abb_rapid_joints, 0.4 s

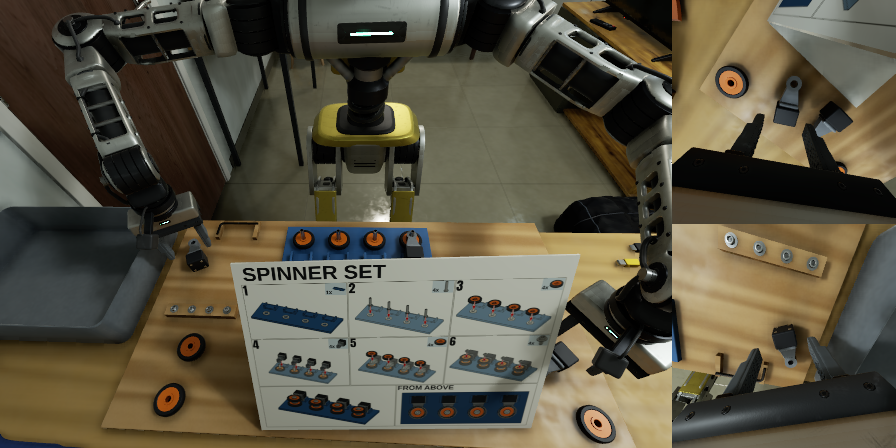R joints 92 79 -111 113 82 -72 8, 360 -372 80, 1 0 -100, 45 -89 0, 64. L joints 72 45 -77 68 -102 84 141, 539 330 76, 1 0 -100, -87 -49 -1, 54. Torso joints 409. Base. Camera 701 -24 593, -62 -6 -78, -5 100 -4
T_ROB_R: MoveAbsJ [91.9,79.5,-110.9,113.3,82.2,-72.2,8.2], vmax, fine, tool0;
T_ROB_R: g_MoveTo 64.1;
T_ROB_L: MoveAbsJ [71.5,44.7,-77.3,67.6,-102.2,84.4,141.3], vmax, fine, tool0;
T_ROB_L: g_MoveTo 54.0;
Set_torso [408.9];
Set_base [0.0,0.0,0.0];

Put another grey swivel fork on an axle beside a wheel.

T_ROB_L: MoveAbsJ [69.4,43.3,-77.7,65.6,-102.6,82.0,140.3], vmax, fine, tool0;
